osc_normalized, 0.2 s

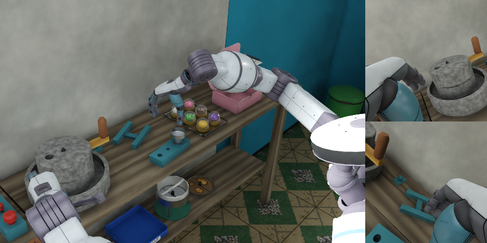R 800 -234 952, 1 0 -100, 98 -18 1, 84, tips 21 6 154, 30 111 155, 6 110 155. L 901 292 971, 22 -37 -90, -79 47 -39, 119, tips 21 14 152, 29 -130 153, 6 -130 155. Base. Camera 358 891 1722, 27 -79 -55, -94 -34 2

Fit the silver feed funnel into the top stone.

[-0.116, -0.121, -0.150, 0.000, 0.006, 0.019, -0.41, 0.000, 0.000, 0.000, 0.000, 0.000, 0.000, 0.000, 0.000, 0.000, 0.000, 0.000, 0.000, 0.000, 0.000, 0.000, -1.00, 0.000, 0.000, 0.000, 0.000, 0.000, 0.000, 0.000, 0.000, 0.000, 0.000, 0.000, 0.000]
